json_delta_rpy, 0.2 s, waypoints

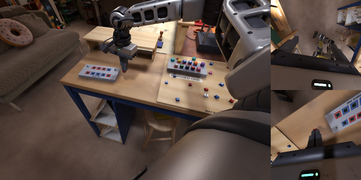R 500 -252 96, 0 0 -100, 91 42 0, 2. L 290 340 316, 0 0 -100, 30 -96 0, 110. Base. Head -34 49. Camera 105 -44 440, 55 -37 -75, -56 -83 0

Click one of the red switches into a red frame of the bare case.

{"right": {"position": {"x": 2.5, "y": 1.9, "z": 0.0}, "rotation": {"roll": 0.0, "pitch": 0.0, "yaw": -2.5}, "grip": 0.00}}
